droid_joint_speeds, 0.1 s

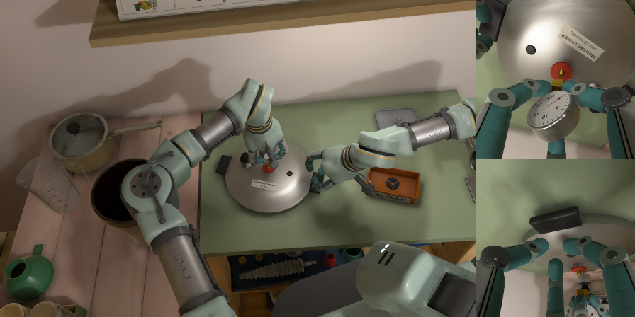R joints 92 42 -100 127 -143 74 159, 494 -95 59, 45 31 -84, -14 95 28, 19, tips 0 -18 147, 15 9 147, -15 8 146. L joints 98 15 -93 82 -114 97 154, 561 8 106, 8 -13 -99, -44 88 -16, 15, tips 0 17 146, 13 -6 146, -14 -7 146. Torso joints 249. Base. Camera -18 187 962, 57 -10 -82, -31 -95 -10

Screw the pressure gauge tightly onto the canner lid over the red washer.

[-0.07, -0.01, -0.07, 0.00, -0.12, -0.05, 0.08, 0.86, 0.000, 0.000, 0.000, 0.000, 0.000, 0.000, 0.000, 0.000, 0.000, 0.01, 0.00, 0.00, 0.00, 0.00, 0.01, 0.00, 1.00, 0.000, 0.000, 0.000, 0.000, 0.000, 0.000, 0.000, 0.000, 0.000, -0.003, 0.000, 0.000, 0.00]
